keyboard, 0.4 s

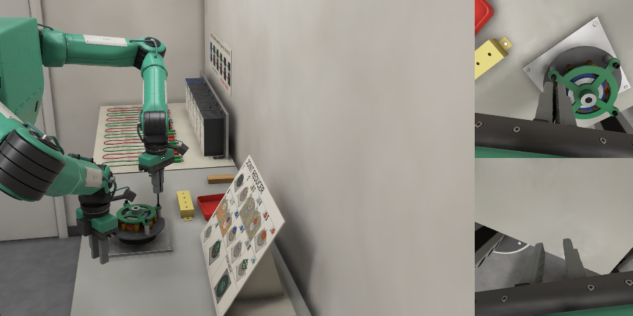R -334 722 1157, -1 100 0, 74 1 -67, 26. L -234 692 1493, 0 100 0, -55 0 -83, 5. Base. Camera 843, 0 37 93, 100 -1 0

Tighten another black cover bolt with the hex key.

L> a1 s1 e51 x4
